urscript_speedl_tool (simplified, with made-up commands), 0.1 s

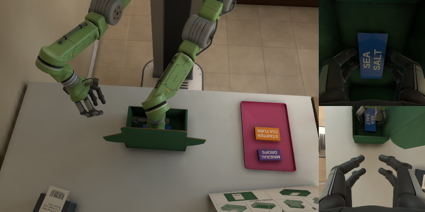R -242 902 422, 39 89 -22, -7 -21 -98, 32, tips 19 -24 147, 18 24 147, -18 24 147, -18 -24 147. L -20 1054 379, 0 100 -1, 7 1 100, 69, tips 18 43 147, 18 -42 146, -18 -42 146, -18 37 146. Base. Camera 1932, -1 90 43, 100 1 0

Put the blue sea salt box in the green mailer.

right: speedl(in_tool([0.000, 0.000, 0.000, 0.00, 0.00, 0.00]), a=5)
right: rq_move(190)
right: set_thumb([0.000, 0.000, 0.000])
right: set_index([0.000, 0.000, 0.000])
right: set_middle([0.000, 0.000, 0.000])
right: set_ring([0.000, 0.000, 0.000])
left: speedl(in_tool([0.000, 0.000, 0.000, 0.00, 0.00, 0.00]), a=5)
left: rq_move(106)
left: set_thumb([0.000, 0.000, 0.000])
left: set_index([0.000, 0.000, 0.000])
left: set_middle([0.000, 0.000, 0.000])
left: set_ring([0.000, 0.022, -0.005])
set_base([0.000, 0.000, 0.00])
